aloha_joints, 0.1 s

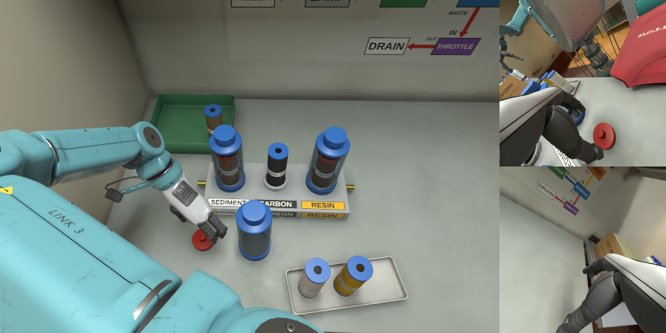R joints 96 37 -89 124 54 -89 87, 460 -105 258, 0 0 -100, 100 0 0, 96, tips 15 -12 123, 21 106 124, 4 106 125. L joints 54 99 -91 92 139 -62 -125, 227 500 77, 0 0 -100, 0 100 0, 70, tips 15 -5 125, 22 -89 126, 4 -89 125. Torso joints 348. Base. Camera 71 256 671, 48 32 -82, 53 -85 -2
[0.934, 1.721, -1.590, 1.602, 2.419, -1.080, -2.179, 0.73, 0.015, -0.005, 0.125, 0.022, -0.089, 0.126, 0.004, -0.089, 0.125, 1.669, 0.639, -1.553, 2.160, 0.939, -1.553, 1.522, 1.00, 0.015, -0.012, 0.123, 0.021, 0.106, 0.124, 0.004, 0.106, 0.125, 0.348, 0.000, 0.000, 0.000]

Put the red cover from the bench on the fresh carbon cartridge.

[0.933, 1.717, -1.591, 1.598, 2.419, -1.076, -2.181, 0.73, 0.015, -0.004, 0.125, 0.021, -0.090, 0.125, 0.004, -0.090, 0.125, 1.669, 0.638, -1.553, 2.160, 0.939, -1.553, 1.522, 1.00, 0.015, -0.012, 0.123, 0.021, 0.106, 0.124, 0.004, 0.106, 0.125, 0.348, 0.000, 0.000, 0.000]
